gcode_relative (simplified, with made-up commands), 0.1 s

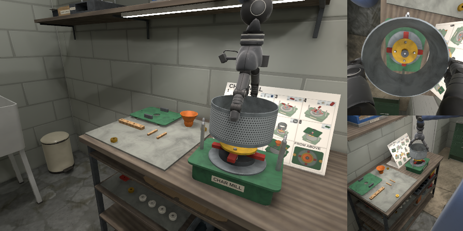R 881 -468 255, 1 0 -100, 94 34 1, 152, tips 0 -107 167, 15 106 168, -15 106 168. Base. Camera 351 -758 433, 61 71 -35, 76 -65 1

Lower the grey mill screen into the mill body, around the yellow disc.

G91 G1 X-0.1 Y-1.3 Z-3.0
